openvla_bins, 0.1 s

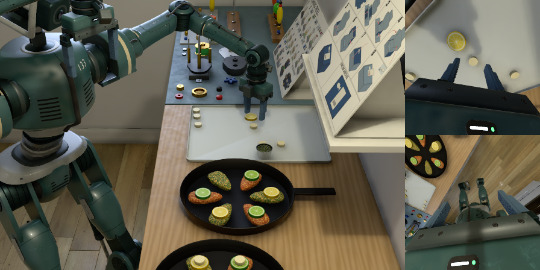R -244 -162 1279, 1 85 53, -66 40 -63, 110. L 176 -74 1921, 1 85 53, 68 38 -63, 57. Base. Camera 1014, -1 -85 -53

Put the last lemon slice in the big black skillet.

128 128 128 128 128 128 255 127 123 139 128 128 128 131 128 128 128
